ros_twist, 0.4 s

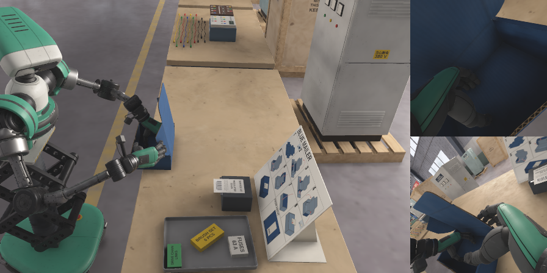R 559 -179 167, -10 96 -25, 99 11 -1, 79, tips 15 1 125, 21 94 125, 4 95 125, -13 95 122, -28 95 107. L 558 18 18, -2 1 -100, -97 23 2, 67, tips 15 -6 125, 21 -89 125, 4 -87 125, -12 -89 121, -27 -91 109. Base. Camera 744 -1351 1012, 2 83 -56, 100 0 4

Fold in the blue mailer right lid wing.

right_twist: {linear: {x: -0.054, y: 0.092, z: 0.000}, angular: {x: 0.00, y: -0.01, z: -0.35}}
right_gripper: {position: 0.077}
right_thumb: {thumb_x: 0.000, thumb_y: 0.000, thumb_z: 0.000}
right_index: {index_x: -0.003, index_y: -0.001, index_z: 0.000}
right_middle: {middle_x: 0.002, middle_y: -0.003, middle_z: 0.000}
right_ring: {ring_x: 0.000, ring_y: 0.000, ring_z: 0.000}
right_little: {little_x: 0.000, little_y: 0.000, little_z: 0.000}
left_twist: {linear: {x: 0.000, y: 0.000, z: 0.000}, angular: {x: 0.00, y: 0.00, z: 0.00}}
left_gripper: {position: 0.072}
left_thumb: {thumb_x: 0.000, thumb_y: 0.000, thumb_z: 0.000}
left_index: {index_x: 0.000, index_y: 0.000, index_z: 0.000}
left_middle: {middle_x: 0.000, middle_y: -0.003, middle_z: 0.000}
left_ring: {ring_x: 0.000, ring_y: 0.000, ring_z: 0.000}
left_little: {little_x: 0.000, little_y: 0.000, little_z: 0.000}
cmd_vel: {linear: {x: 0.000, y: 0.000}, angular: {z: 0.000}}
